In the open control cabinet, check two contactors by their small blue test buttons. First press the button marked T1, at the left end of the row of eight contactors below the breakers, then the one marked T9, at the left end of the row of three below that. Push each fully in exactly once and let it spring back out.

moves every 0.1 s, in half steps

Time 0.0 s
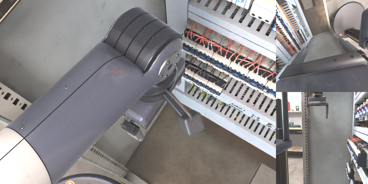C569 R488639288500600499444500417110e434558227

R499498498500500500460
R500504500503496496460
R499510503505492493460
R499516507510486489460
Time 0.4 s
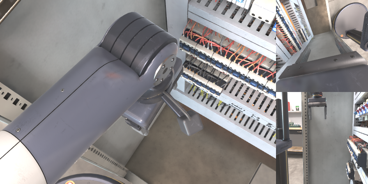C569 R489640289504600502447504415083e433558226

R501524511512480483460
R502528513513476481460
R501530515515474480460
R501532515514474478460
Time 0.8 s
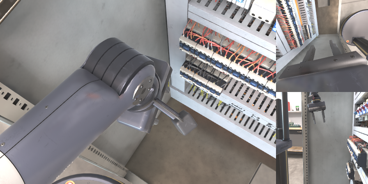C569 R489647293517598514465519408047e430556224

R502532514512474479460
R501530515512472479460
R501530515514472478466
R501532515513472476500
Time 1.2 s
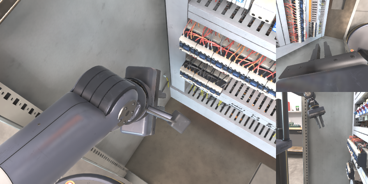C569 R489654296528592527489531406011e429555223

R501532515511474477500
R499530516511474477500
R502528517511474477500
R502530517511472477500
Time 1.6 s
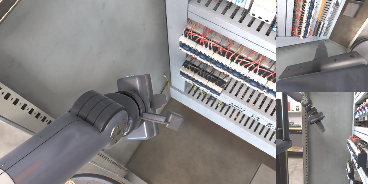C569 R490661301537583541515538409000e429556225

R500530518509474478500
R500528518510474475500
R502526519510474475500
R502528519512476474500
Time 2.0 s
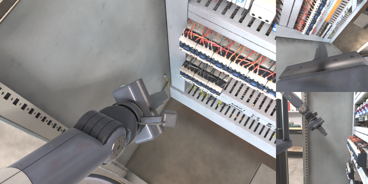C569 R490668305541573555540540417000e433559230

R502526519513476476500
R503524521512476474500
R501522521514478473500
R503520521514480473500
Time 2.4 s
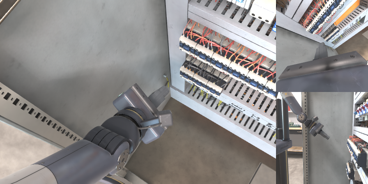C569 R490673310543559568561537430000e439564237

R503520521514480473500
R506516522516480473500
R506514522517482472500
R506512522518484473500
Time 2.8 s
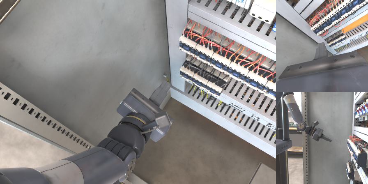C569 R492678315543541581577530444000e447572245

R506510522520484473500
R508506521519486471500
R508504521519488471500
R508500521522490472500
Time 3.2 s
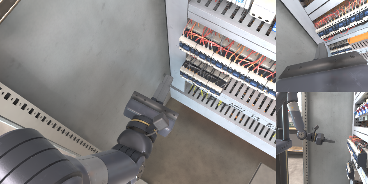C569 R493679320540519589588519456000e456584252

R509498518523492474500
R508498516524492471500
R508496516524494471500
R507494514522496476500
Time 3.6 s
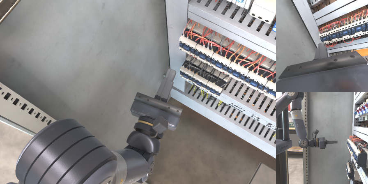C569 R495679324537495593593507463000e462597258

R505492511519496480500
R503494507516496483500
R503496505512498488500
R502496504505500493500
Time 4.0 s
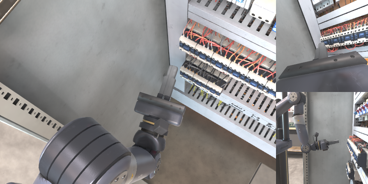C569 R496678326534481592594500465000e466605261

R500498500
hold
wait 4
R499496498
hold
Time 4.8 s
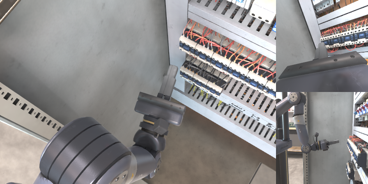C569 R496678326534481592594500465000e466605261

hold
R500500500
R503502512
R510502526
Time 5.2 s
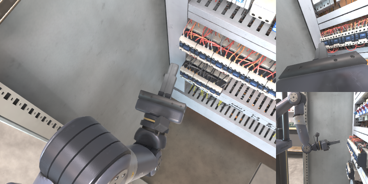C569 R497678328534481592594500465000e465606261

R516502537
R519504540
R519504535
R515500526
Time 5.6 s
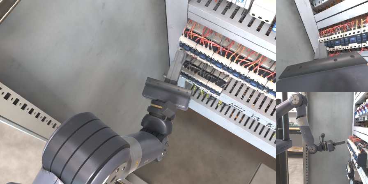C569 R501679337534481592594500465000e465609264

R511498519
R510498515
R508500512
R506498508
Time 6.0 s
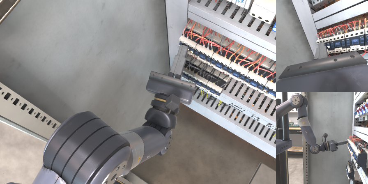C569 R503679340534481592594500465000e465610264

hold
hold
hold
hold
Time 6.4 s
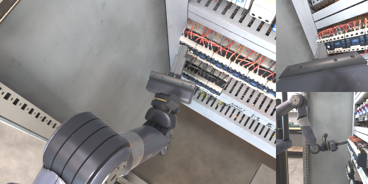C569 R503679340534481592594500465000e465610264

hold
hold
hold
R493498490
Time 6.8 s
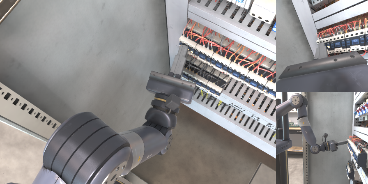C569 R503679340534481592594500465000e465610264

R483502475
R476516463
R473534458
R476560463
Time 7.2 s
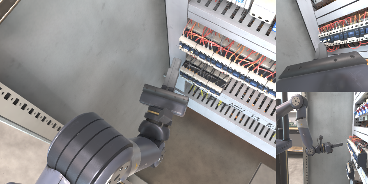C569 R498685332534481592594500465000e465611264

R483582473
R491596482
R497600490
R503598501
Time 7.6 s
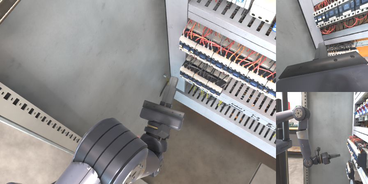C569 R496706329534481592594500465000e469630267

R506594508
R510584517
R516564524500500500500
R520542528
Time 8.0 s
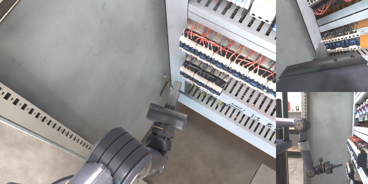C569 R499723334534481592594500465000e469649268

R520522528
R517506525
R514500520
R511496514
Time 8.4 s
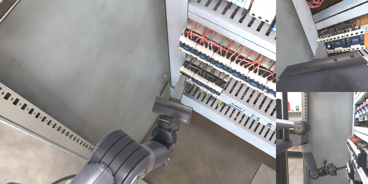C569 R503725339534481592594500465000e468654268

R507498510
R505498506
hold
hold
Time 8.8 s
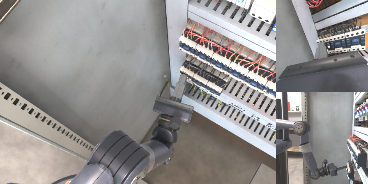C569 R503725340534481592594500466000e468654267

hold
hold
hold
hold
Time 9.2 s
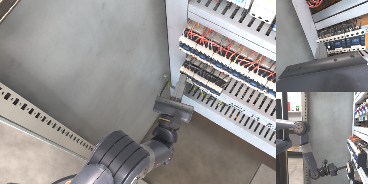C569 R503725340534481592594500466000e468655268

hold
R493496490498500501500
R483496473495500503500
R471496454488500503500
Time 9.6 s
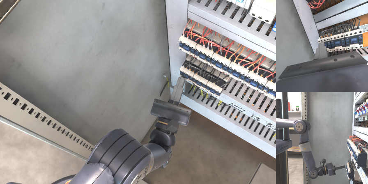C569 R502724337534483593594500466000e468652268

R464494440485500505540
R463490431481500507540
R461490428479500508540
R457488425479500508540
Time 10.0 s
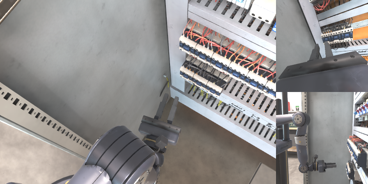C569 R492723321535500594594500465025e471640266

R458486427479500508540
R462486430479500508540
R467486436481498507540
R473488449485498505540
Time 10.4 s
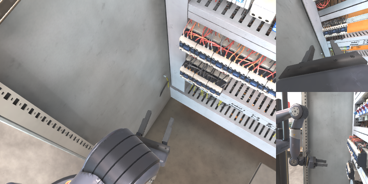C569 R485720308534514593594500465056e474628262

R478490459488500503540
R483494468490500503540
R490494478495500503536
R494496487
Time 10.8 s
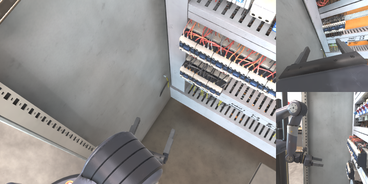C569 R482719301534522591594500465097e475623260

hold
hold
hold
hold
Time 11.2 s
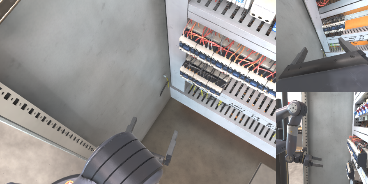C569 R481719300534522592594500465110e475623260

hold
hold
hold
hold
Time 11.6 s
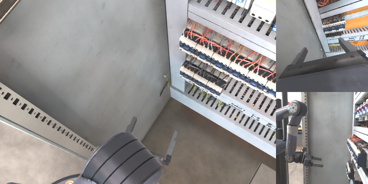C569 R481719301534522592594500465110e475623260

hold
hold
hold
hold
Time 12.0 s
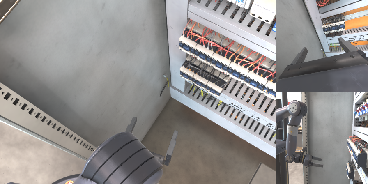C569 R481719301534522592594500465110e475623260

hold
hold
hold
hold
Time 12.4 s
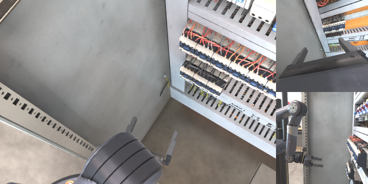C569 R481719301534522592594500465110e475623260

hold
hold
hold
hold
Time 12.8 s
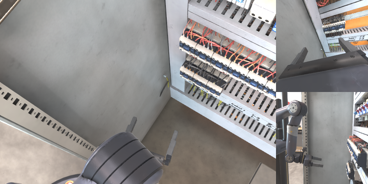C569 R481719301534522592594500465110e475623260

hold
hold
hold
hold
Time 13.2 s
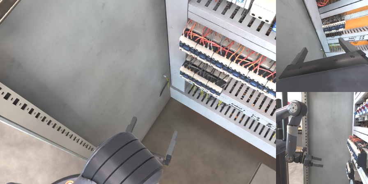C569 R481719301534522592594500465110e475623260

done
